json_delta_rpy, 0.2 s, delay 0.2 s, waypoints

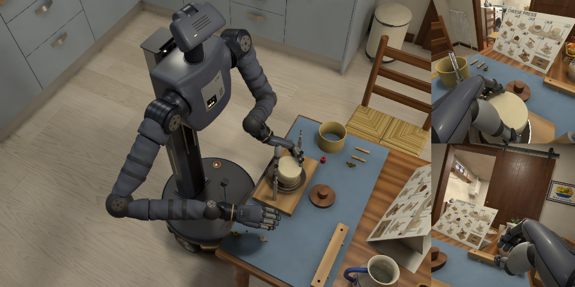R 522 -229 944, 54 54 -65, 75 4 66, 13, tips 15 33 124, 22 61 125, 4 61 125, -12 62 122, -28 64 109. L 451 7 900, 50 -42 -76, -64 -77 0, 88, tips 15 7 125, 22 -92 127, 2 -100 126, -13 -97 122, -28 -92 108. Base. Camera 842 -858 2295, -40 46 -79, 81 57 -8

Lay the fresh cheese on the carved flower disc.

{"right": {"position": {"x": 0.2, "y": -0.4, "z": -0.2}, "thumb": {"thumb_x": -0.1, "thumb_y": 0.0, "thumb_z": 0.0}, "index": {"index_x": -0.1, "index_y": 0.2, "index_z": 0.1}, "middle": {"middle_x": -0.5, "middle_y": -0.5, "middle_z": -0.1}, "little": {"little_x": 0.0, "little_y": -0.9, "little_z": 0.0}}, "left": {"position": {"x": -4.9, "y": 1.1, "z": -5.9}, "rotation": {"roll": 0.1, "pitch": 0.3, "yaw": -0.1}, "grip": 0.76, "thumb": {"thumb_x": -0.5, "thumb_y": -27.1, "thumb_z": 3.1}, "index": {"index_x": -1.7, "index_y": 5.2, "index_z": 0.4}, "middle": {"middle_x": 2.9, "middle_y": 19.9, "middle_z": -1.0}, "ring": {"ring_x": 0.8, "ring_y": 5.0, "ring_z": 0.4}, "little": {"little_x": 0.0, "little_y": -0.1, "little_z": 0.3}}, "base": {"forward": 0.3, "left": 0.0, "turn_left": 0.0}}
